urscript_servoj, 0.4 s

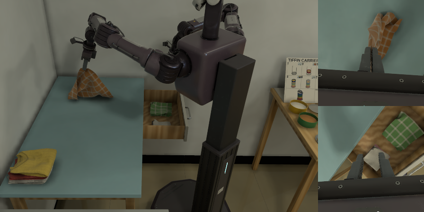R joints 109 49 -111 130 -56 -3 -15, 412 -77 1055, 21 33 -92, 11 -94 -31, 30. L joints 110 26 -120 59 -77 10 -8, 665 297 1101, 20 20 -96, 77 -64 3, 2. Torso joints 817. Base. Camera -686 975 1868, 60 -56 -57, -66 -75 4
servoj([1.9046, 0.8538, -1.9406, 2.2620, -0.9709, -0.0594, -0.2635]) # right
rq_move(185) # right
servoj([1.9154, 0.4527, -2.0966, 1.0294, -1.3406, 0.1738, -0.1321]) # left
rq_move(250) # left
set_torso([0.817])
set_base([0.000, 0.000, 0.0000])

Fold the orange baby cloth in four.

servoj([1.8120, 1.0267, -1.9561, 2.2995, -0.7659, -0.1293, -0.3104]) # right
servoj([2.0345, 0.4802, -2.1202, 1.1941, -1.3504, 0.2104, -0.0349]) # left
rq_move(255) # left
set_base([0.000, 0.000, 0.0001])
